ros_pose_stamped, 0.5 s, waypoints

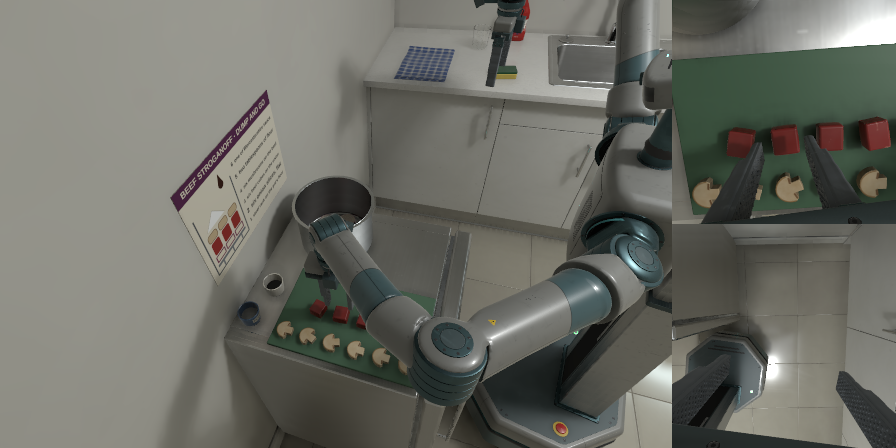R 450 -353 343, 0 0 -100, 0 -100 0, 128. L 597 427 79, 0 0 -100, -97 -23 0, 49. Base. Camera 282 869 939, 38 -57 -73, -88 -48 -9
right_pose: {position: {x: 0.4497, y: -0.3533, z: 0.3434}, orientation: {x: -1.000, y: 0.001, z: 0.000, w: 0.000}}
right_gripper: {position: 0.1280}
left_pose: {position: {x: 0.5975, y: 0.4266, z: 0.0792}, orientation: {x: 0.785, y: -0.619, z: 0.001, w: 0.001}}
left_gripper: {position: 0.0491}
base: {forward: 0.0000, left: 0.0000, turn_left: 0.000}

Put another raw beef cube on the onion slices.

right_pose: {position: {x: 0.4502, y: -0.3540, z: 0.3429}, orientation: {x: -1.000, y: 0.001, z: 0.000, w: 0.000}}
left_pose: {position: {x: 0.5943, y: 0.4303, z: 0.0331}, orientation: {x: 0.785, y: -0.619, z: -0.001, w: 0.001}}
base: {forward: 0.0001, left: -0.0001, turn_left: 0.000}
